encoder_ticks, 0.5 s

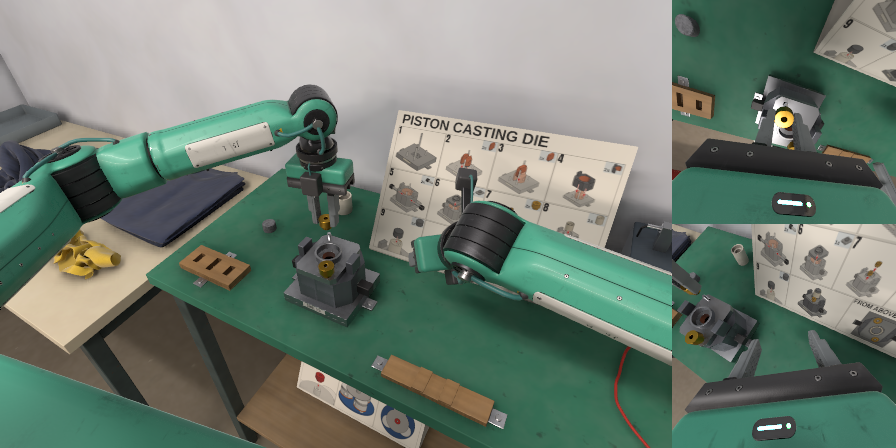R joints 76 52 -82 123 -131 63 52, 605 -150 152, 62 30 -73, 43 -90 0, 70. L joints 84 21 -79 79 -97 97 55, 665 68 148, -1 0 -100, -5 -100 0, 25. Torso joints 642. Base. Camera 89 -202 622, 73 32 -61, 34 -94 -9
2917,2636,1119,3442,554,2763,2642,70,3003,2281,1144,2952,946,3152,2675,25,642,0,0,2048

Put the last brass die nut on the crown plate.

2917,2636,1119,3442,555,2763,2642,70,2998,2277,1139,2951,940,3147,2686,0,642,0,0,2048
